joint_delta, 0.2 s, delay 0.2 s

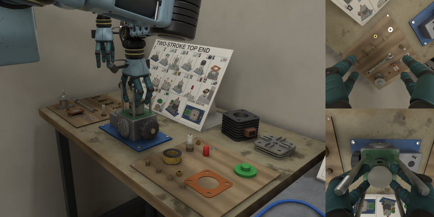R joints 75 8 -93 82 -104 82 165, 440 44 122, 0 1 -100, -2 100 1, 37, tips 19 -26 131, 19 27 131, -19 28 131, -19 -28 131. L joints 90 60 -99 89 -90 82 -101, 509 342 191, -1 0 -100, -64 -76 0, 86, tips 19 50 132, 19 -52 131, -19 -52 131, -19 52 132. Torso joints 840. Base. Camera -68 -682 412, 61 71 -34, 76 -65 0

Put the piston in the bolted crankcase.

R533508527527526538509502t500499500i500501499m500500500r500500500 L464471492511503503863470t500484500i500517500m500517500r500484500 B500500500
